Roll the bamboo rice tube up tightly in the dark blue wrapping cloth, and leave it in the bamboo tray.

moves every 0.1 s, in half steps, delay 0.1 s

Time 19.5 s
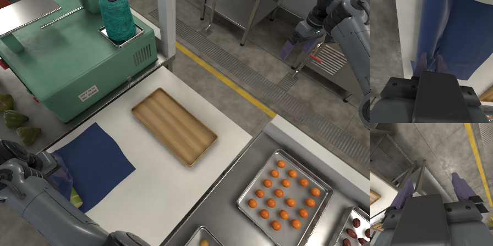C563 R611634388500600500594500535094e617586298 L404663274500600500571500570031e479591228

L460502462
L481502481
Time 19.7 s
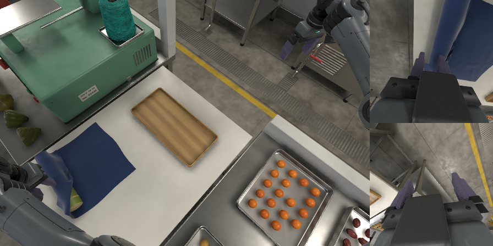C563 R611634388500600500594500535094e617586298 L397663268501600500571499570033e475590227

L495502493
hold
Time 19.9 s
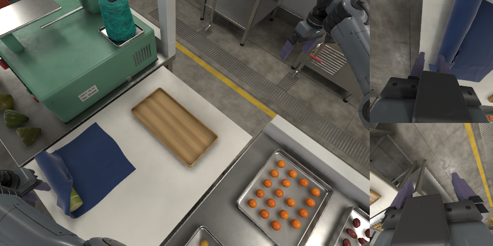C563 R611634388500600500594500535094e617586298 L395664265501600501571499570033e473589226

hold
L496516499498500502500
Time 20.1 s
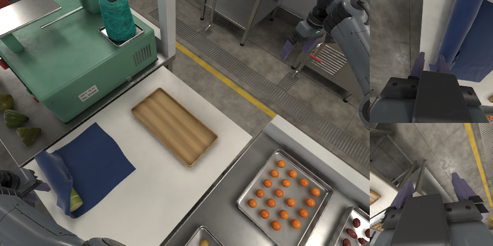C563 R611634388500600500594500535094e617586298 L395664265500600500571499570033e473589226

L496528499
L510520511
